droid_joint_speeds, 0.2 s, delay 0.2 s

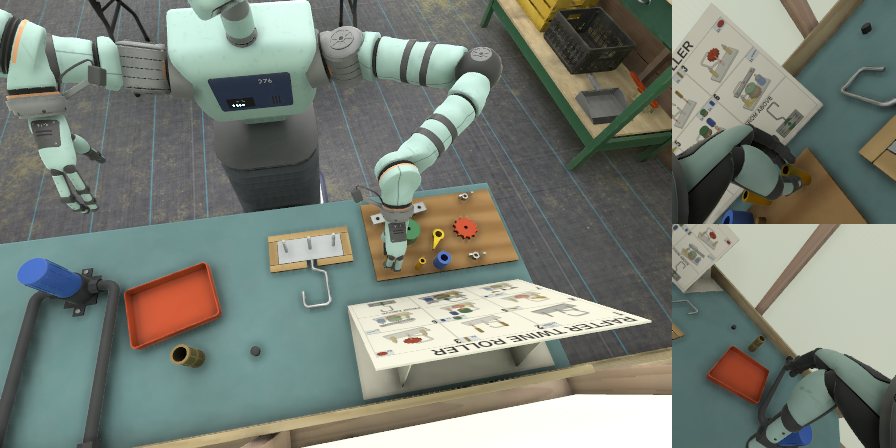R joints 141 99 -86 126 -114 101 -153, 449 -255 1096, 0 0 -100, 100 0 0, 81, tips 13 -10 103, 18 89 104, 3 90 105. L joints 99 83 -86 116 80 -67 86, 574 257 870, 1 0 -100, -100 0 -1, 14, tips 13 -26 105, 20 -53 105, 6 -54 105. Torso joints 136. Base. Camera 821 86 1545, -46 9 -88, 16 99 2

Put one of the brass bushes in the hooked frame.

[0.00, 0.00, 0.00, 0.00, 0.00, 0.00, 0.00, 0.00, 0.000, 0.000, 0.000, 0.000, 0.000, 0.000, 0.000, 0.000, 0.000, 0.00, 0.00, 0.00, 0.00, 0.00, 0.00, 0.00, 1.00, 0.000, 0.008, 0.000, 0.000, 0.007, 0.000, 0.000, -0.014, -0.001, 0.000, 0.000, 0.000, 0.00]
